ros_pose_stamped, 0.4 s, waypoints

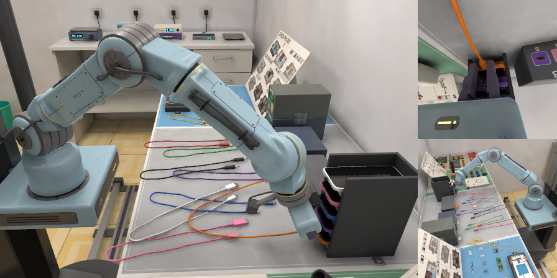R 691 -270 45, 42 -1 -91, 0 100 -1, 18. Base. Camera 461 -761 532, 4 87 -48, 100 -4 0
pose: {position: {x: 0.6906, y: -0.2705, z: 0.0445}, orientation: {x: -0.001, y: 0.977, z: -0.003, w: 0.213}}
gripper: {position: 0.0177}
base: {forward: 0.0000, left: 0.0000, turn_left: 0.000}

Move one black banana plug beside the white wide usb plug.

pose: {position: {x: 0.6578, y: -0.2360, z: 0.0793}, orientation: {x: -0.009, y: 0.977, z: -0.002, w: 0.214}}
base: {forward: 0.0000, left: 0.0001, turn_left: 0.000}
